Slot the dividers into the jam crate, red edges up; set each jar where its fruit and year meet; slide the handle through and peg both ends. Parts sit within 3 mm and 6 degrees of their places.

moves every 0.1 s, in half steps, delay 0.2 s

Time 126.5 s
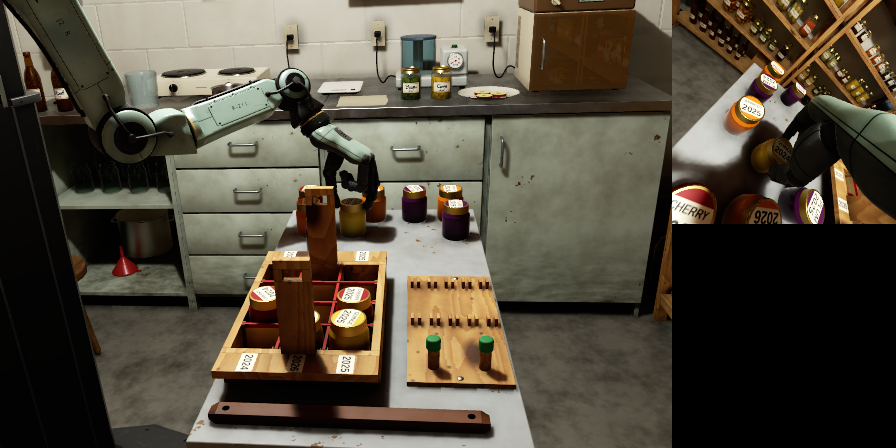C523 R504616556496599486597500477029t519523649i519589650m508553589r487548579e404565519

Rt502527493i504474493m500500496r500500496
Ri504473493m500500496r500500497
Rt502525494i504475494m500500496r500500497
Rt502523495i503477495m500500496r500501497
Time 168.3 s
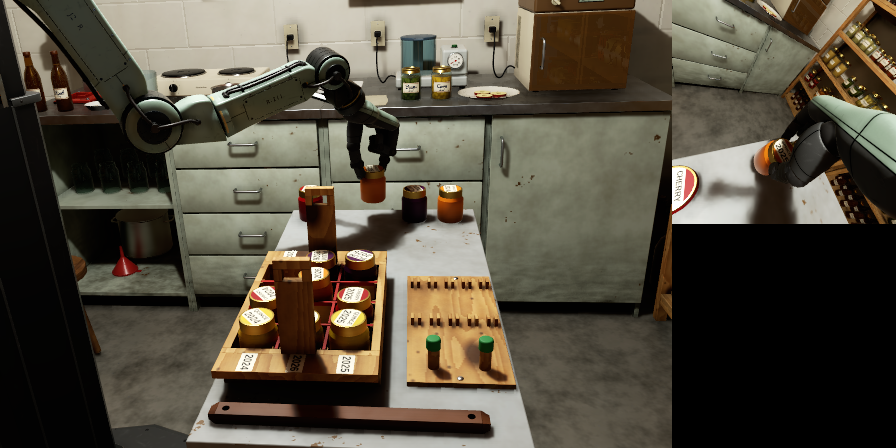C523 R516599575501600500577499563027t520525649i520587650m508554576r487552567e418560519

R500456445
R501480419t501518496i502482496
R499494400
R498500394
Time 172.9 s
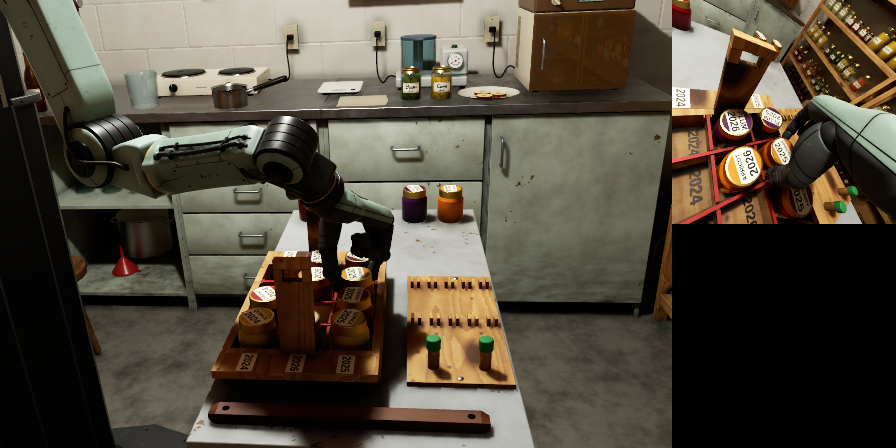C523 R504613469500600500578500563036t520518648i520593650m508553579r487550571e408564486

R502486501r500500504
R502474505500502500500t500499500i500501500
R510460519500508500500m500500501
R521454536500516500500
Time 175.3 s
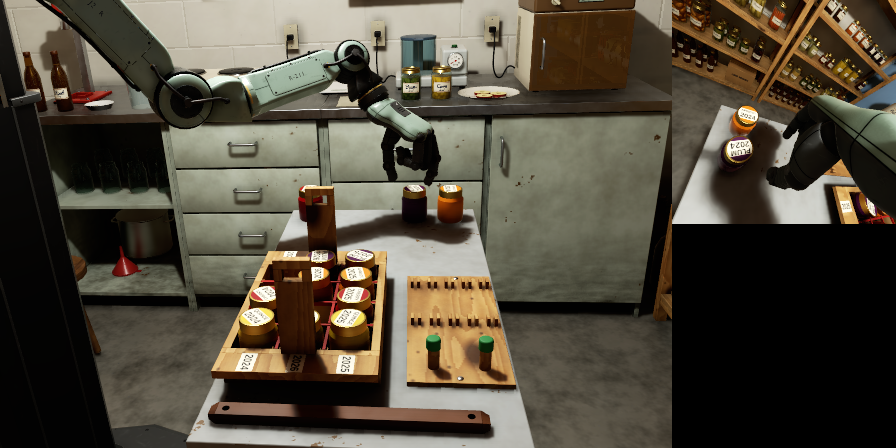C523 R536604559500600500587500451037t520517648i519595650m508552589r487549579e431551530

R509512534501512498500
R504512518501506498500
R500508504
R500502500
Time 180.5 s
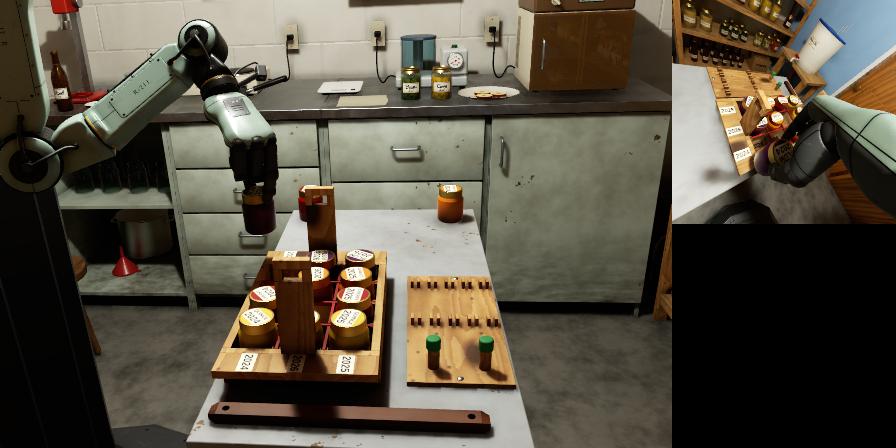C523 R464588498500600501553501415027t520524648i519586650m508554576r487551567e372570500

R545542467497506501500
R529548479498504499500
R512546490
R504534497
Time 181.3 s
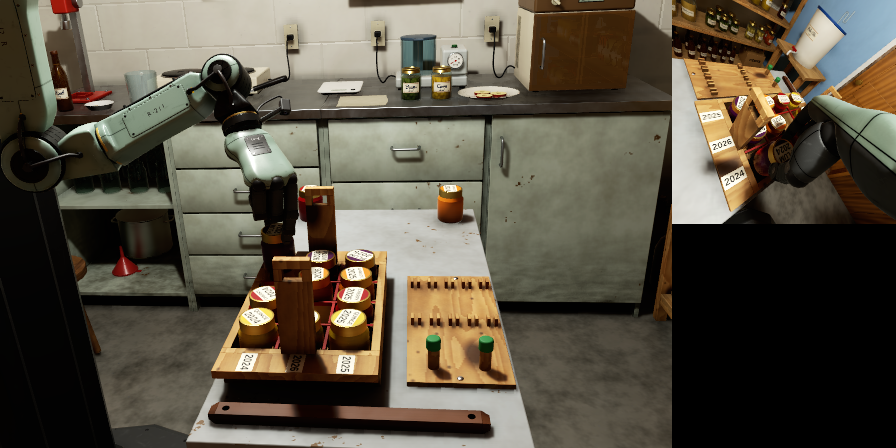C523 R473601488500600500549500413027t520524648i519586650m508554576r487552567e373570501

hold
hold
R504504500496500503500
R509514500494500506500
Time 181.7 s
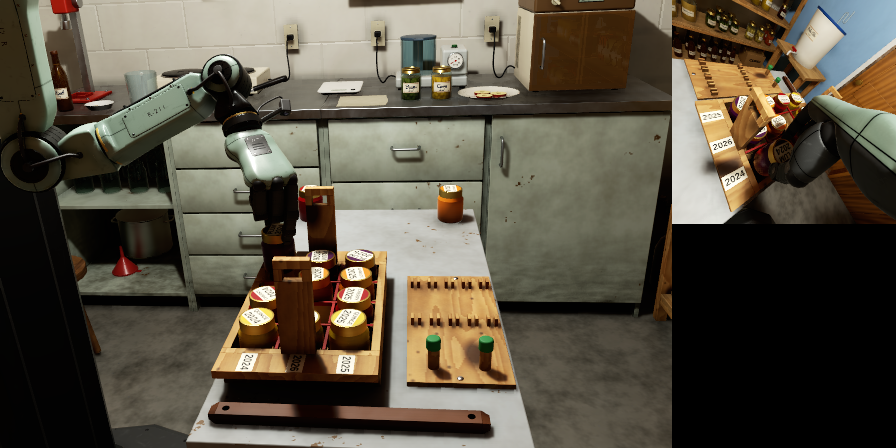C523 R473601488500600500549500413027t520524648i519586650m508554576r487552567e373570501

R507526499
R501536498
R498540499
R498538499t501512498i502488498
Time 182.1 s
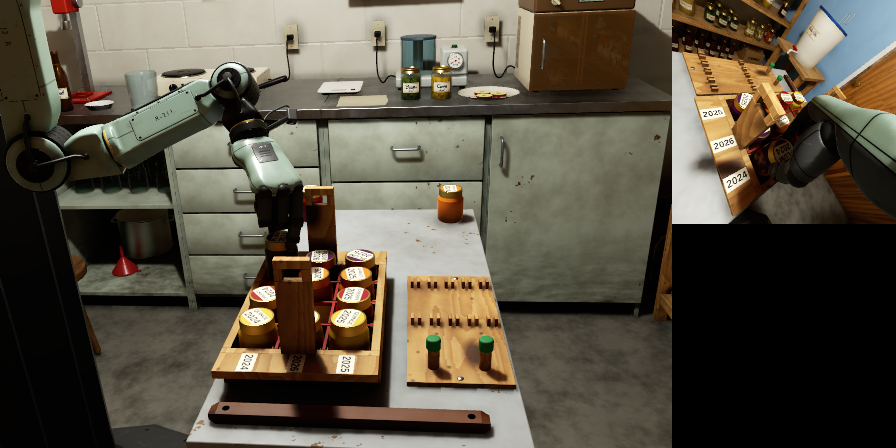C523 R474607488497600498549499413027t520524648i519586650m508554576r487552567e375570502

R500526500t500504499i500496499
R500514500t500499500i500501500
R500506500
Rt500499500i500501500
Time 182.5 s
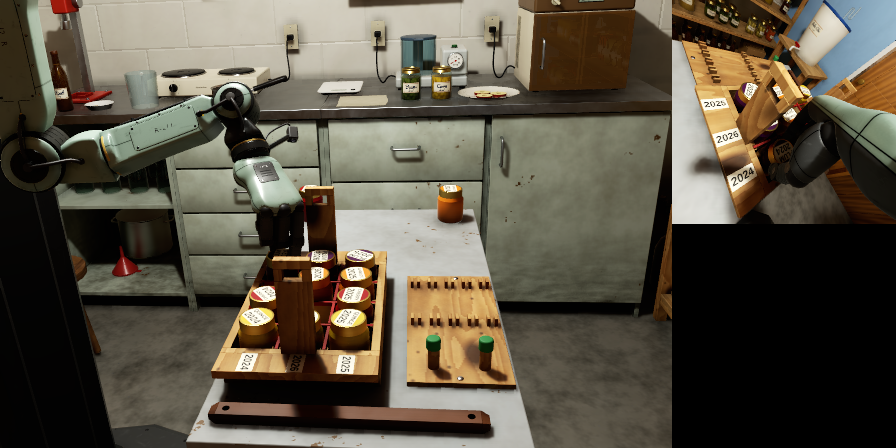C523 R474613488497600498549499413028t520523648i519587650m508554576r487552567e373570501

Ri500501500
Rt500497500i500503500
R500500500t500495500i500506500m500499504r500499503
Ri500505500m500498508r500497507
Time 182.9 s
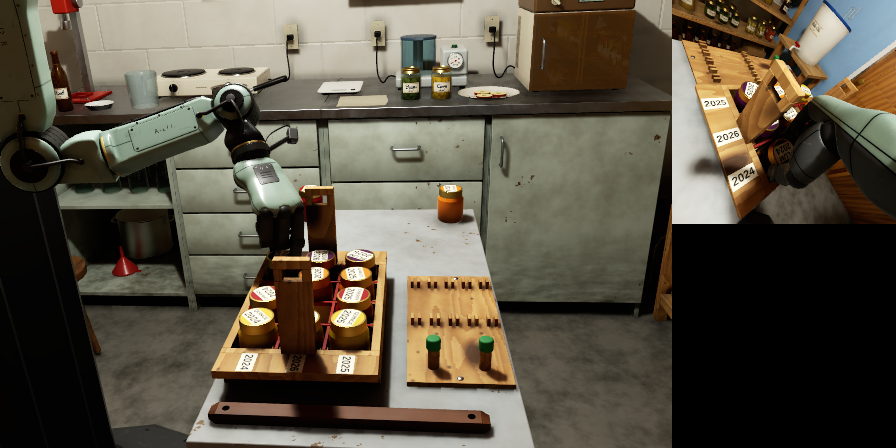C523 R474613488497600498549499413030t520522648i519589650m508554576r487552567e373570501

Rt500498500m500498509r500497508
Rm500500508r500498507
R500498500m500500506r500500505
R500488500
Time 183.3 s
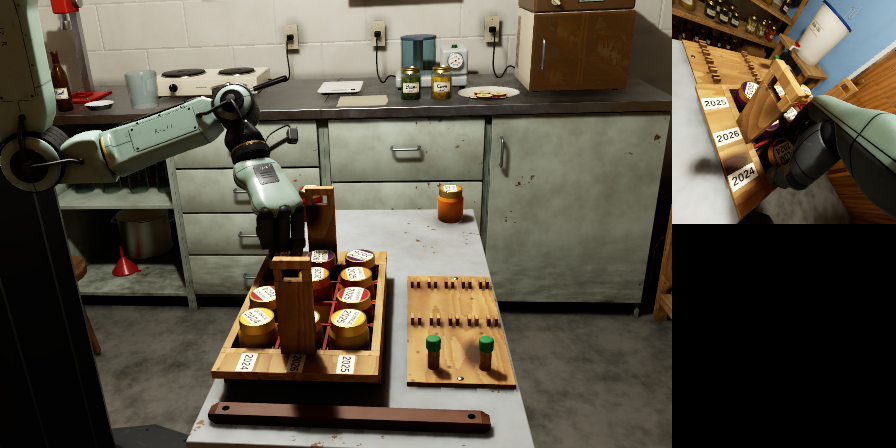C523 R474613488497600498549499413036t520518648i519594650m508552585r487548576e373570501

R496474503i500501500r500500502
R483460511499496502500t500499500
R467454523500490500500m500501501
R451468540500484500500
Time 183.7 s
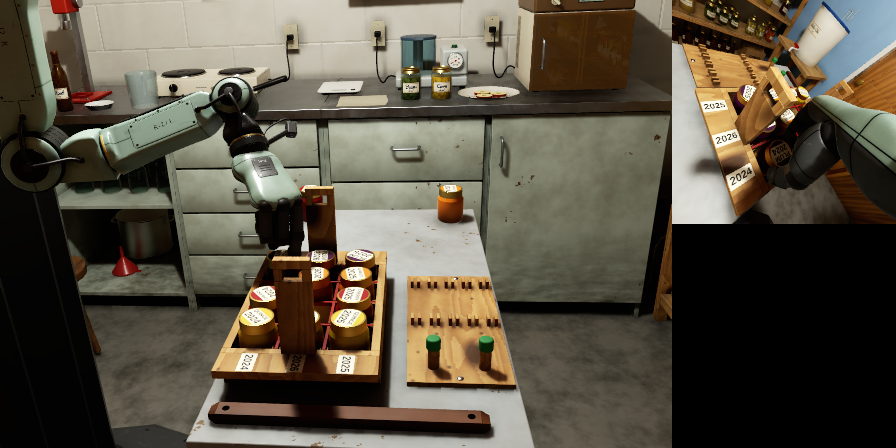C523 R473609489497600498549499413036t520518648i519594650m508552589r487548579e373570501

R445486557500480500500
R460496579502476501500
R484500593503474499500
R505502600503474499500
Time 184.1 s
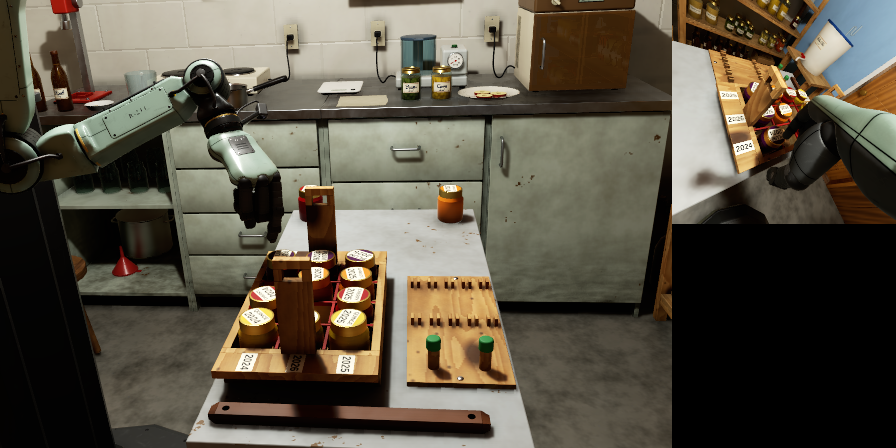C523 R463603502498600497562499422038t520517648i519595650m508553590r487548579e363569497

R517504600502474501500
R524502599504474502500
R529500599504476500500
R530500600504476500500
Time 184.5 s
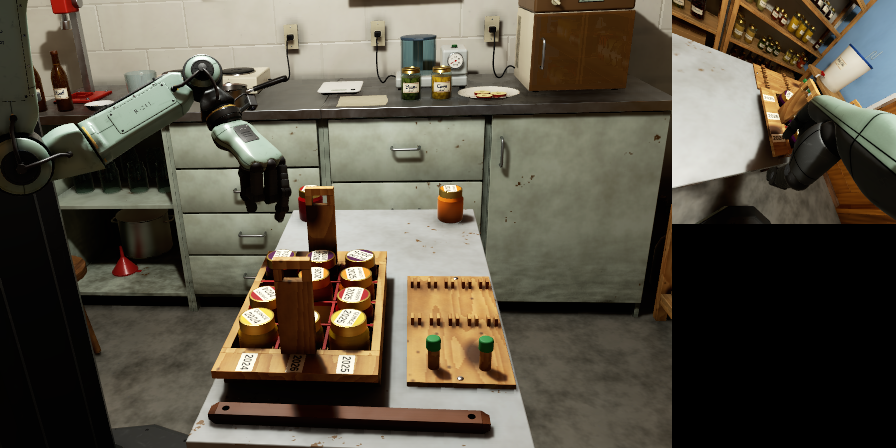C523 R465603521499600496575498433038t520517648i519595650m508553590r487548579e367569496

R529500599503476499500
R529500599503476499500
R529500599504476500500
R529500599504476500500
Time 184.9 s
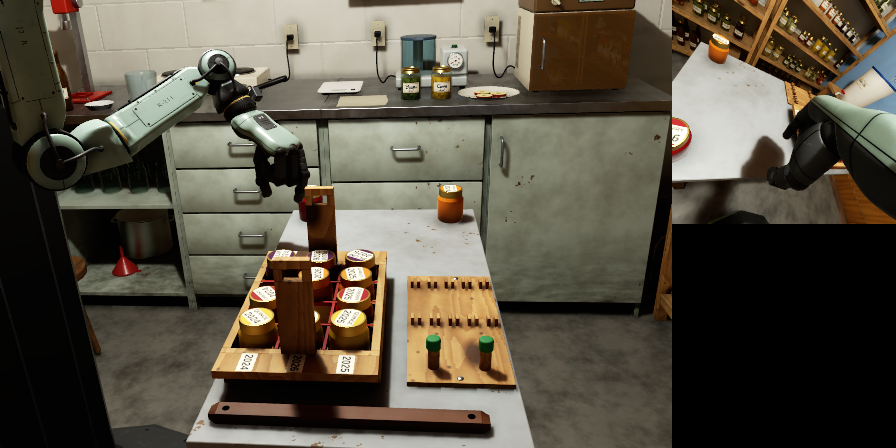C523 R472603545500600498587499450038t520517648i519595650m508553590r487548579e380570504

R529500597503476499500
R528502592502476501500
R524506583502480501500
R520510569503484499500
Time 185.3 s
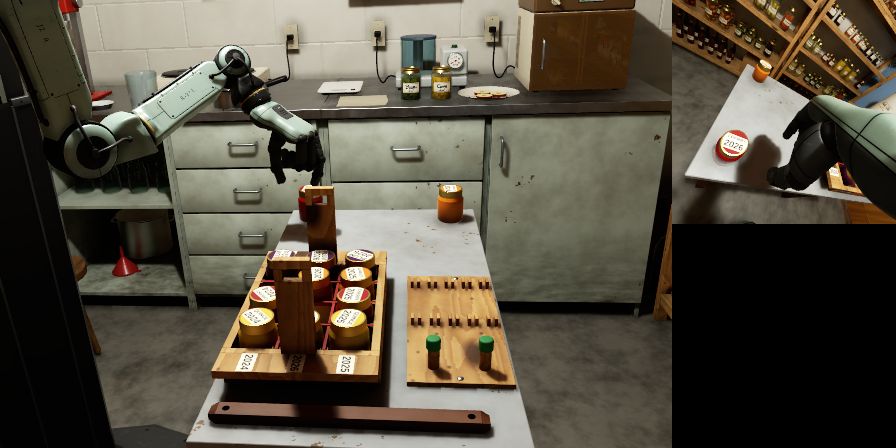C523 R477603564500600499593499464038t520517648i519595650m508553590r487548579e388569511

R516512551503486499500
R510512532
R504512514503496499500
R502506505
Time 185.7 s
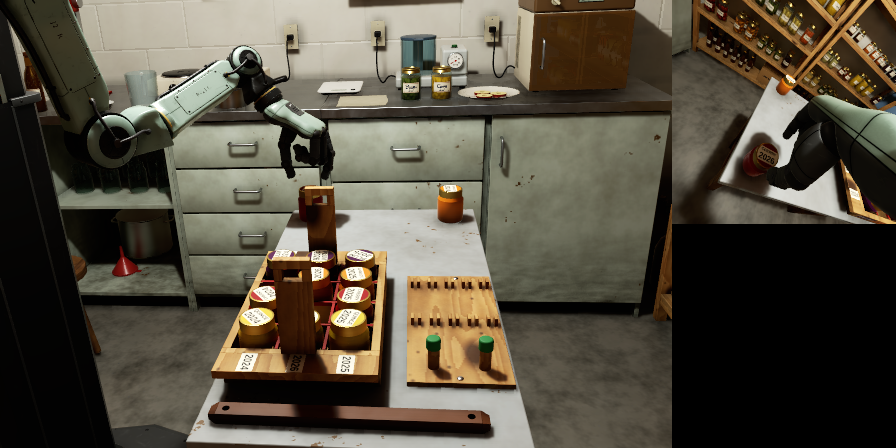C523 R481606578500600499597500476038t520517648i519595650m508553590r487548579e394567519

R500502500
hold
hold
hold
R500510500
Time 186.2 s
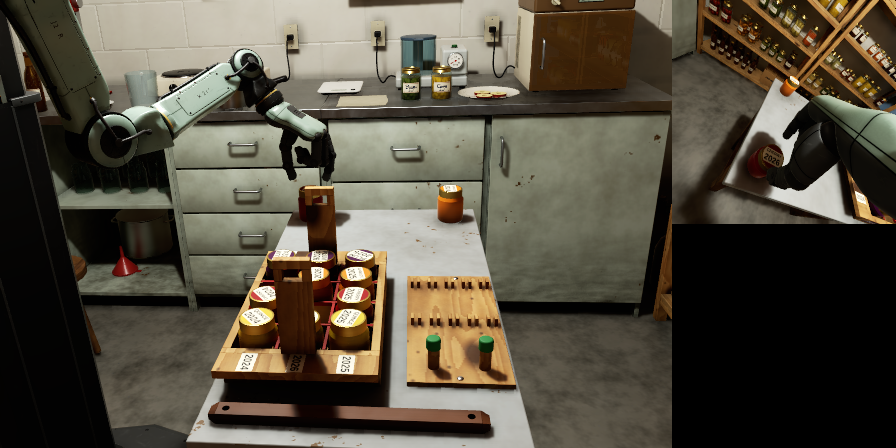C523 R481607579500600500597500477038t520517648i519595650m508553590r487548579e394567520

R500522500
R500532500
R500534500t500502500i500498500
R500528500t500505500i500495500
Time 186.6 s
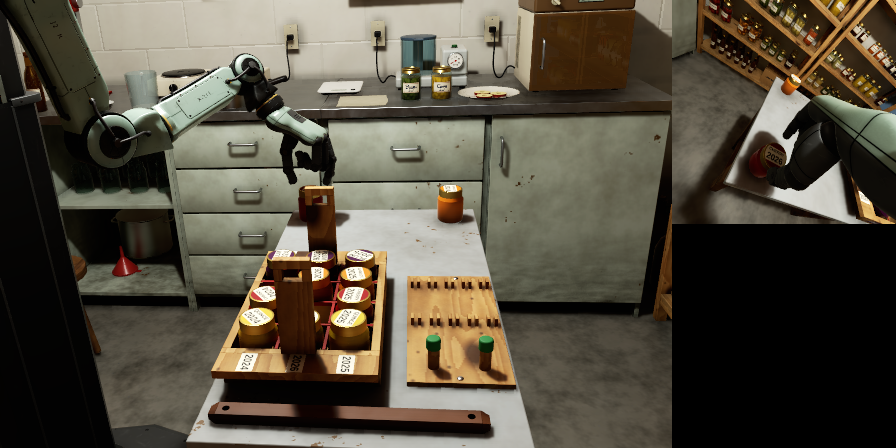C523 R482611579500600500597500477038t520517648i519595650m508553590r487548579e394567519

R498518499
R498510499t500504500i500495500
Rt500503500
Rt500503500
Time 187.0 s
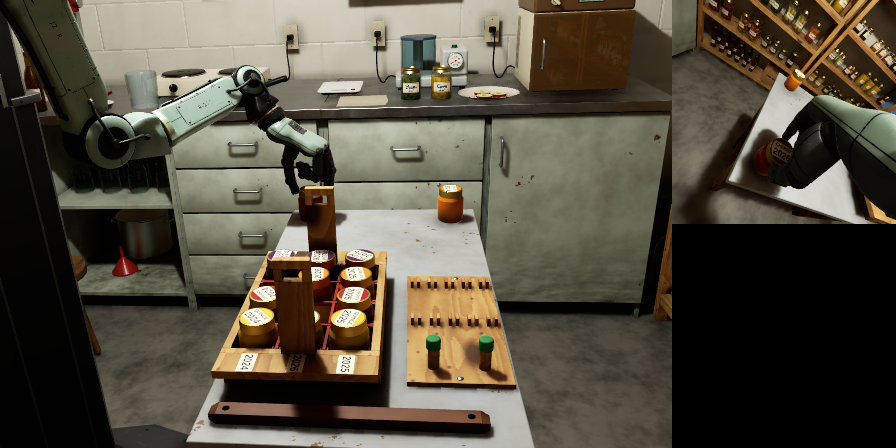C523 R481616579500600500597500477031t520521648i519590650m508553590r487548579e393567519

Rt500504500i501495500
Rt501515498i502485497m500500497r500501497
Rt502525494i504475493m500499496r500500496
Rt502528493i504473492
Rt502529492i504472492m500500496r500500497
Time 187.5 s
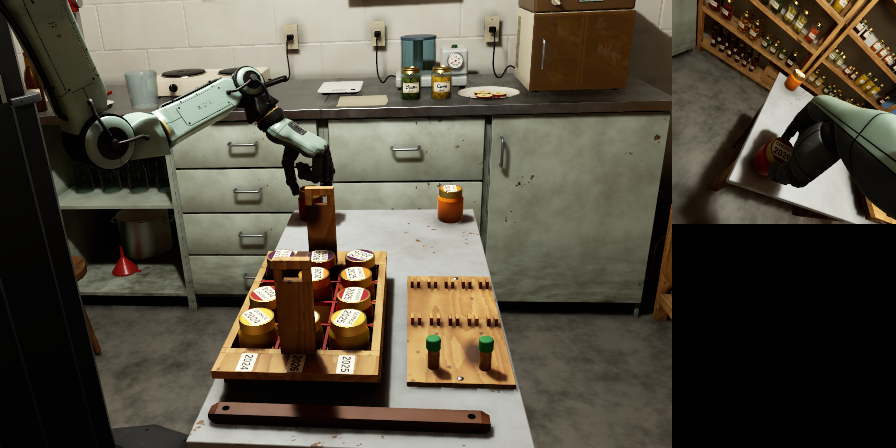C523 R481616579500600500597500477027t520524649i520586650m508553587r487549577e393567519

Rt502529493m500500496r500500497
Rt503528493m500500496r500500497
Rt502526493i503474493m500500496r500501497
Rt502524494i503476494m500500496r500501497
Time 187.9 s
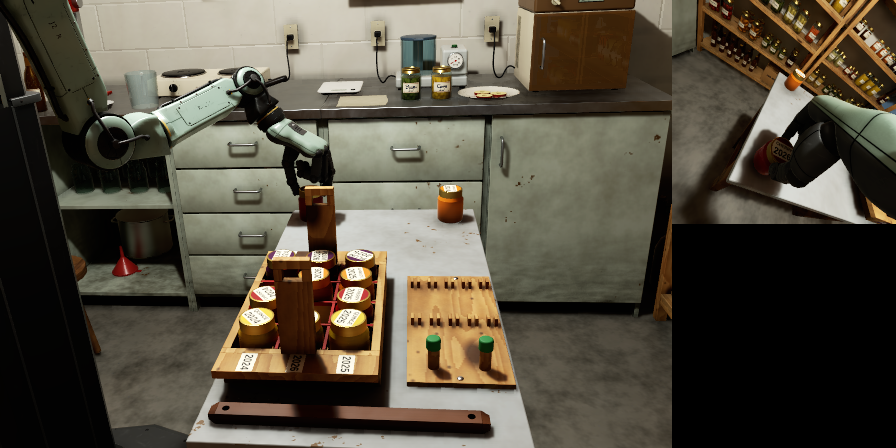C523 R481616579500600500597500477026t519524648i520586649m508552583r487548573e393567519

R500498500t502521495i503479495m500500496r500501497
R500486500t502520496i503480496m500500497r500501497
R500468500t502519496m500501498
R500440500i503481496m500501498r500501498
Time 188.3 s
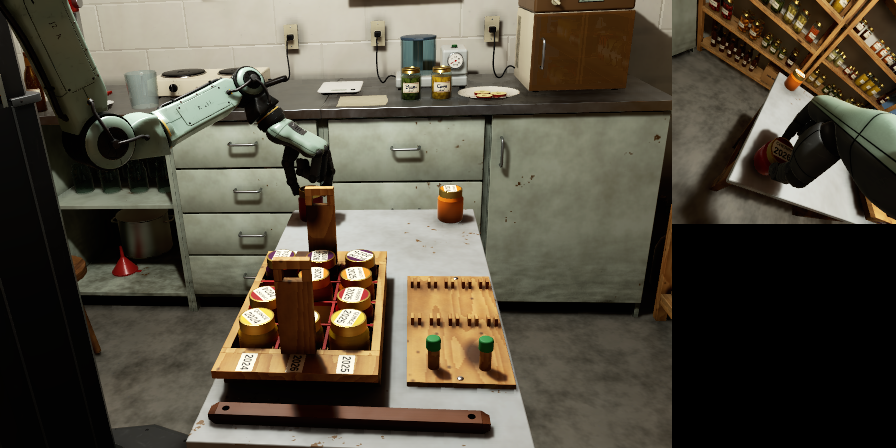C523 R481616579500600500597500477026t519524648i519586650m508552578r487550570e393567519

R500418500t502518497i503482496m500501499r500502499
R500406500t501516497i502483496m500501499
R498408495500498500500
R496430473499494502500t502516497i502484497
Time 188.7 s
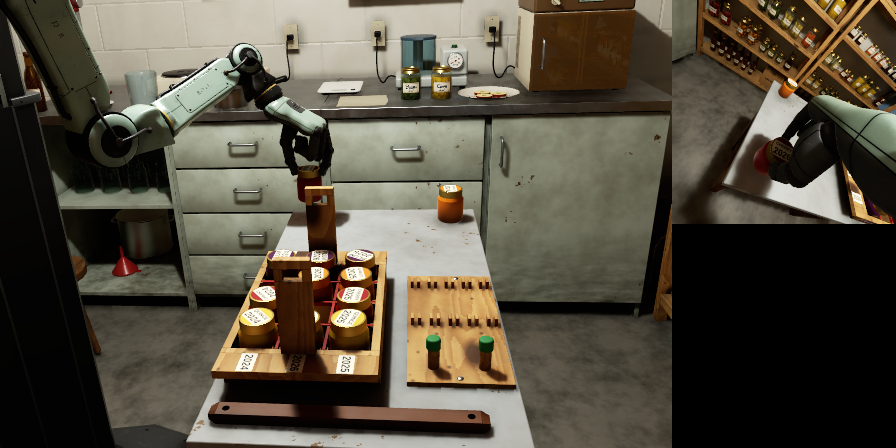C523 R481601579500600500597500477027t520524648i520586650m508553576r487552567e394567520

R492458448499490502500
R485480422500486500500
R481492404500480500500
R479498396500478500500
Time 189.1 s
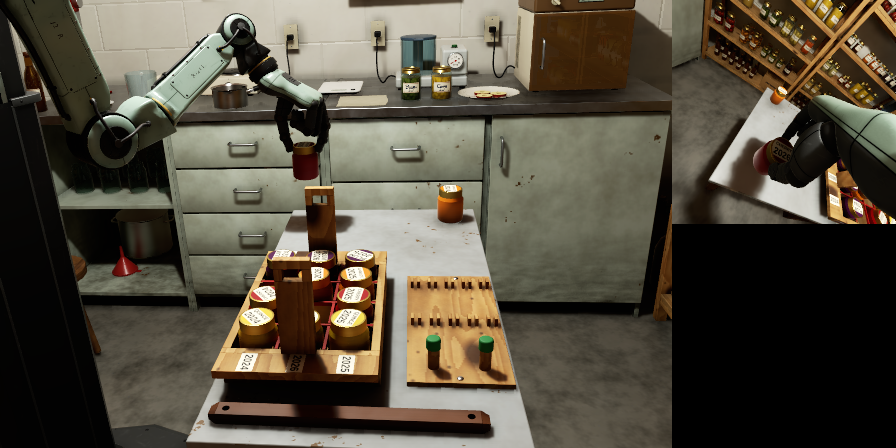C523 R480588571500600500598500482027t520524649i520587650m508554575r487552567e395567519

R481500397500480500500
R481500399498480499500
R482500402498480499500
R482500406500482500500
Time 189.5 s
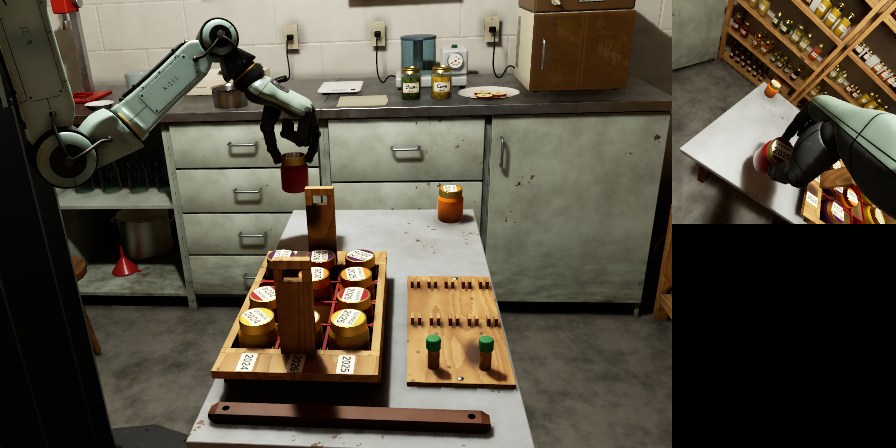C523 R476588548500600501600500499027t520524649i520587650m508554575r487552567e382570505

R484500412500484500500
R485500417497484501500
R487498423497486501500
R487498427498486499500
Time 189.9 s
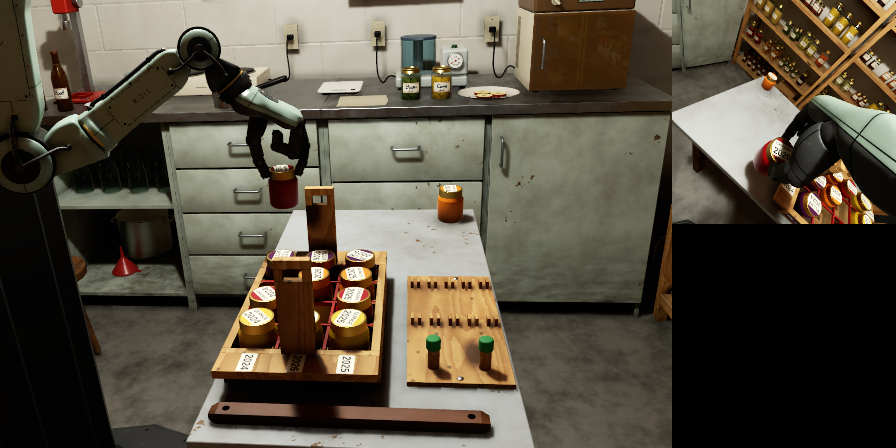C523 R471588525500600501599500515027t520524649i520586650m508554575r487552567e367569500

R487500427498486499500
R490500426497486501500
R491500427499486502500
R497500426500484500500
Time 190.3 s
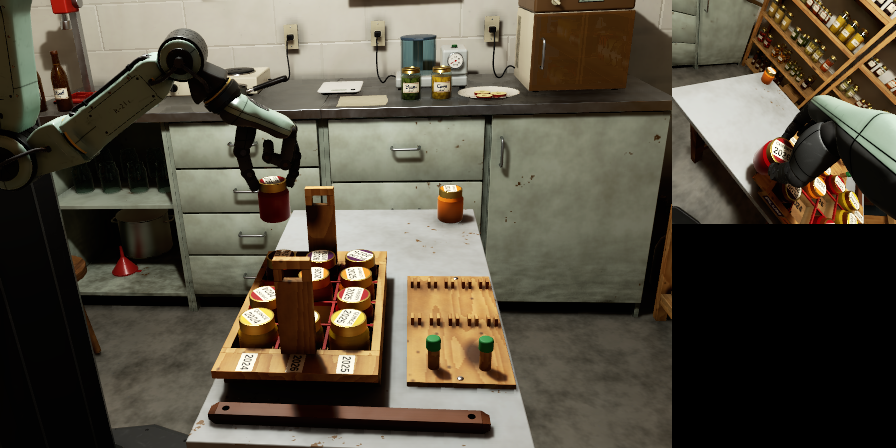C523 R469588511500600501597500524027t520524649i520586650m508554575r487552567e363569502

R502498420498484499500
R507498415497482501500
R517500409499480502500
R530500402499480502500
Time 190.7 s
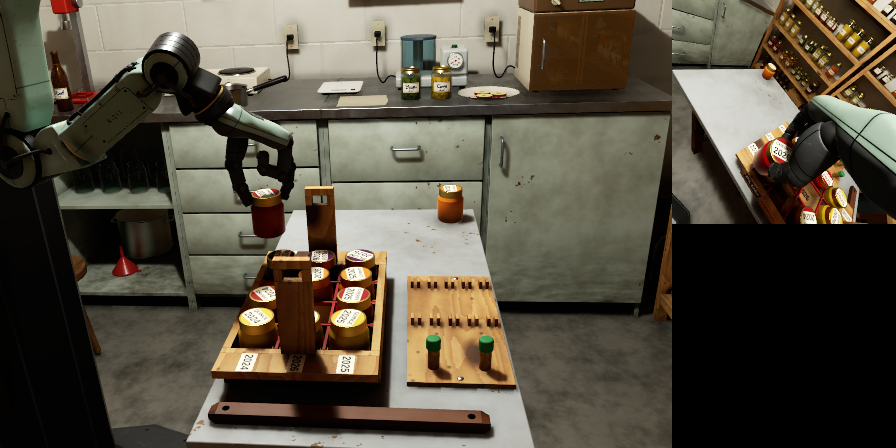C523 R469588491501600501593499538027t520524649i520586650m508554575r487552567e372570505

R539500401497480501500
R547498405497478501500
R550498411499480502500
R549500417499482502500
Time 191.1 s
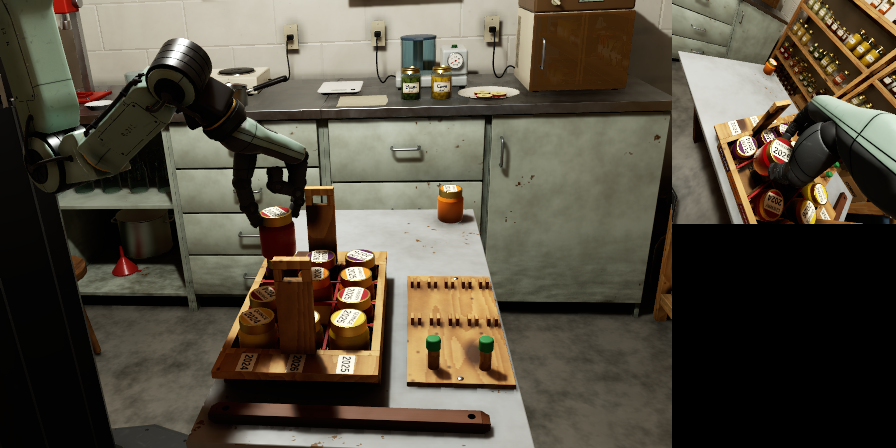C523 R477588470500600501585499553027t520524649i520586650m508554575r487552567e390569494

R539514432498486499500
R526532451498490499500
R512546477498494499500
R505550496
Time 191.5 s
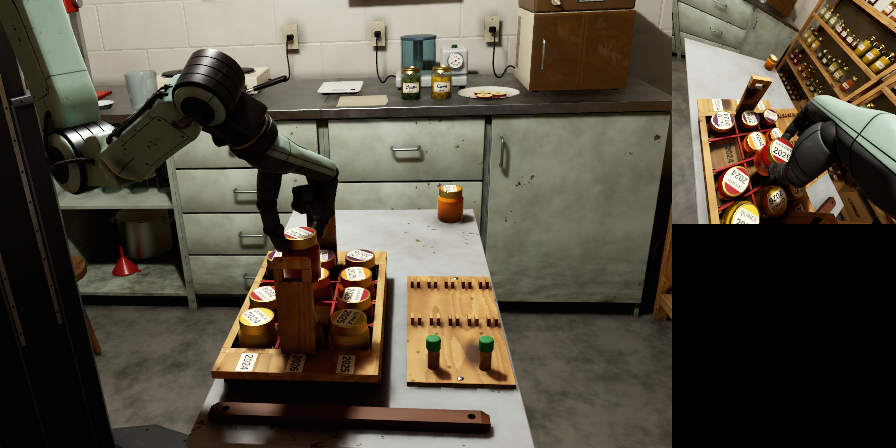C523 R486592454500600501578500562027t520524649i520586650m508554575r487552567e403565482

R499538502
R499522502
R499510502
hold
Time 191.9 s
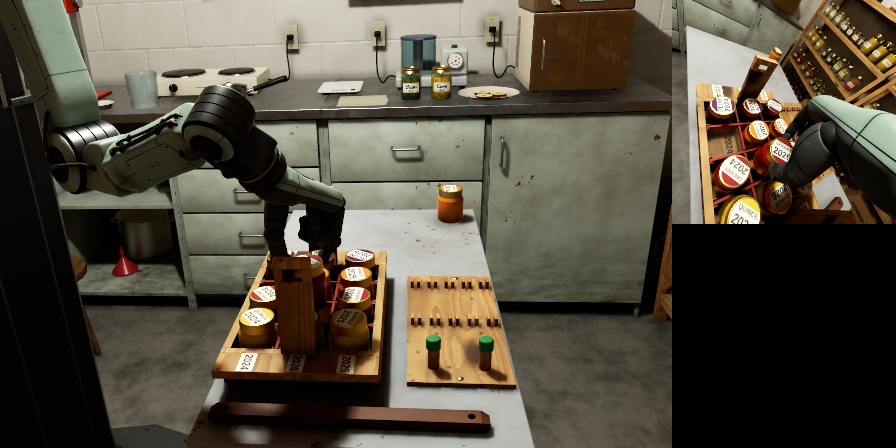C523 R486600453500600501578500563027t520524649i520586650m508554575r487552567e402565482

hold
hold
R500498500
hold
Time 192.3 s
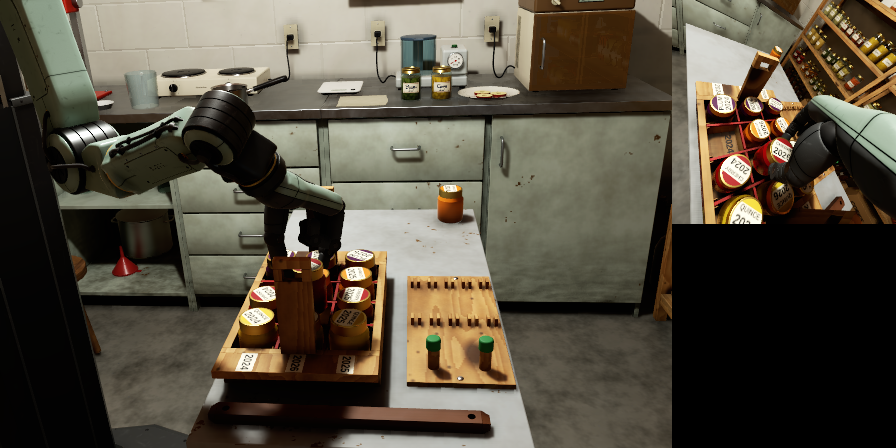C523 R486601454500600500578500563027t520524649i520586650m508554575r487552567e401565483

hold
R501506498
R503516499
R503528499
R500536500
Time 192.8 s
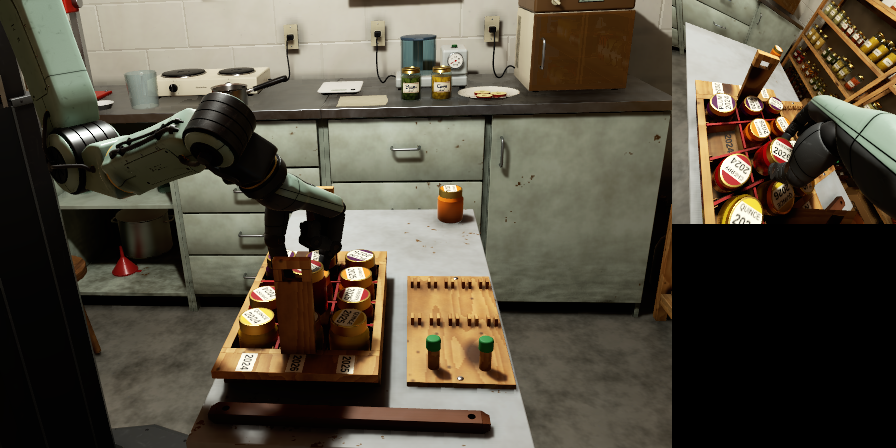C523 R487603453500600500578500563027t520524649i520586650m508554575r487552567e401565483

R498536499
R500534500t500511498i501488498
R499524502t500504499i500496499
R499514502t500499500i500501500
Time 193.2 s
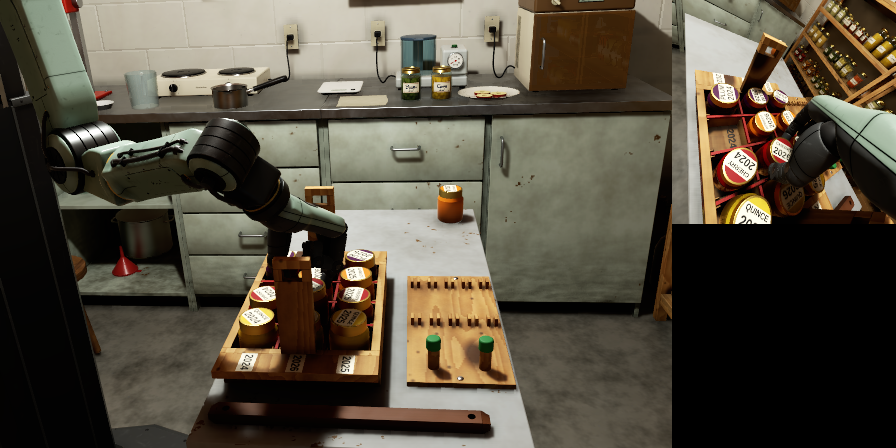C523 R487610453500600500578500563027t520524649i520587650m508554575r487552567e401566484

hold
Rt500499500
Ri500501500
Rt500498500i500503500
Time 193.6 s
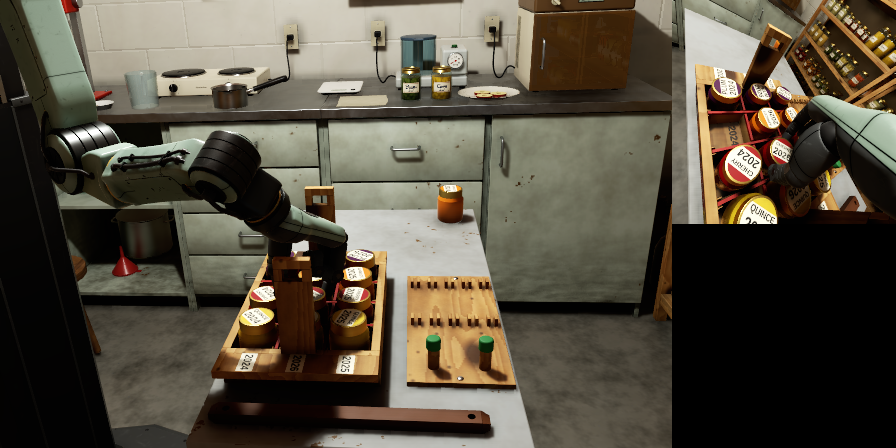C523 R487613453500600500578500563031t520522649i520588650m508554575r487552567e400566484

Rt500495500i500506500m500499504r500498503
Rm500498508r500497507
Rt500498500m500498509r500497508
Rt500501500m500499508r500498507
R500498500m500500506r500499505
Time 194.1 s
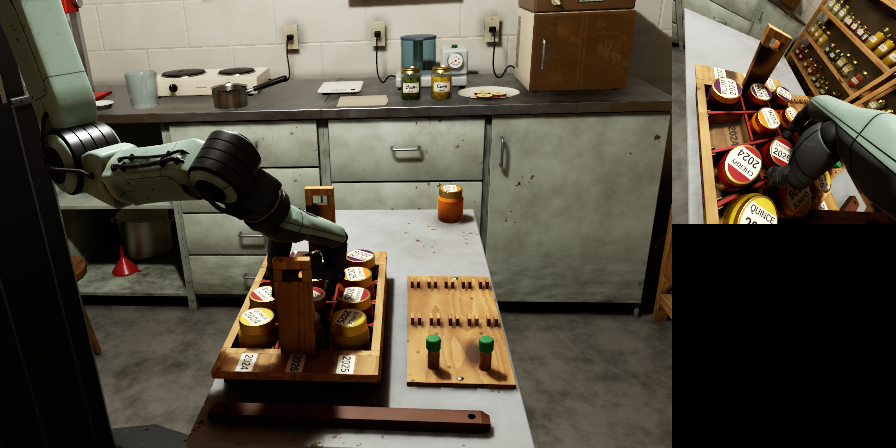C523 R487613453500600500578500563037t520517649i519594650m508552583r487549574e400566484

R500488500r500500504
R504474505t500499500i500501500
R514456521499502502500m500501501
R525446538
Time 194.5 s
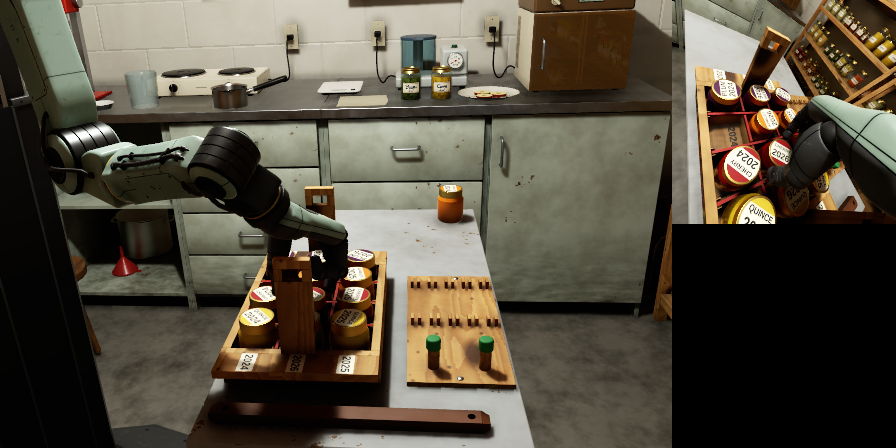C523 R487611453500600500578500563036t520518649i519594650m508552589r487548579e400566484

R540456560500504500500
R551472578500508500500
R555488584500508500500
R555496584501508498500
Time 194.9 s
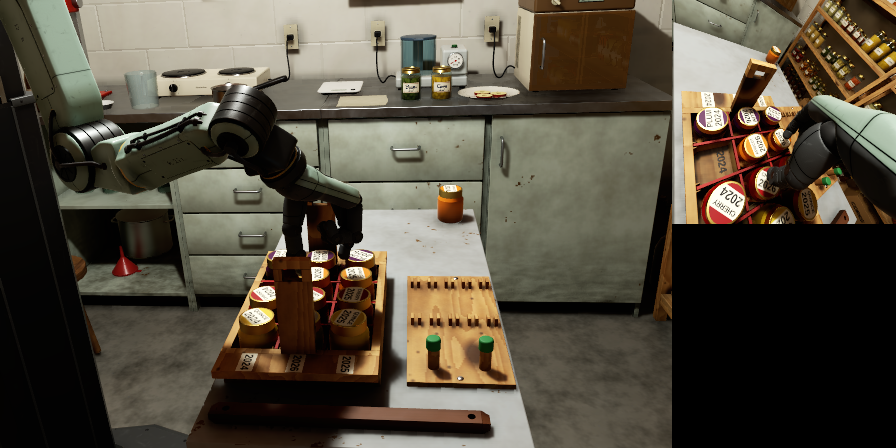C523 R494602464499600499580501561037t520517649i519595650m508553589r487548580e403566486

R557500585501508498500
R556500587501508498500
R554500586501506498500
R554500586501506498500
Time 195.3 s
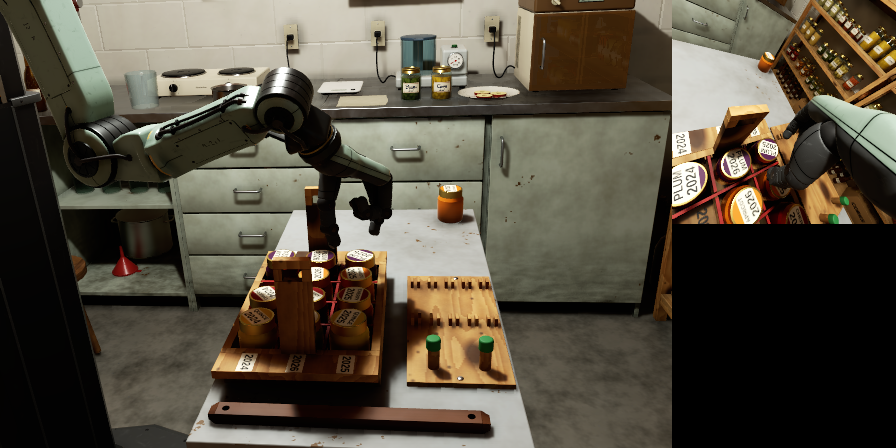C523 R506601483499600499583501556038t520517649i519595650m508553589r487548580e406565491

R555500588501508498500
R553502587501508498500
R553500587501508498500
R553500587501508498500
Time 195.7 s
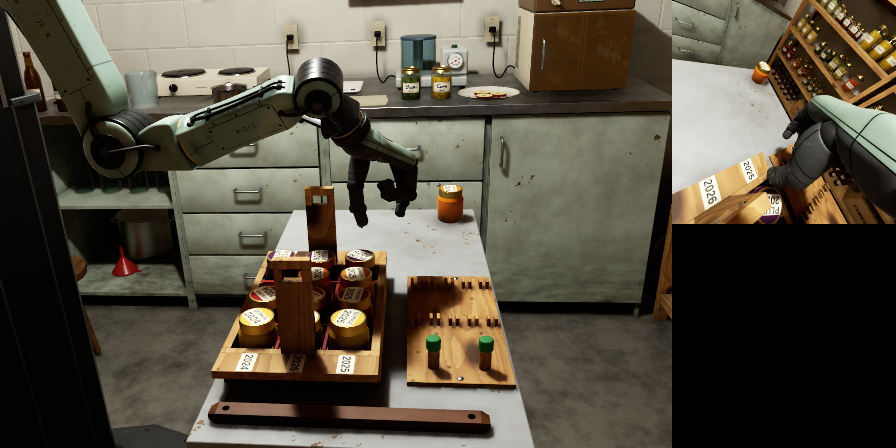C523 R520601505499600499586501550038t520517649i519595650m508553589r487548580e414563497

R553500587501508498500
R553500587501508498500
R553500587501508498500
R553502587501508498500
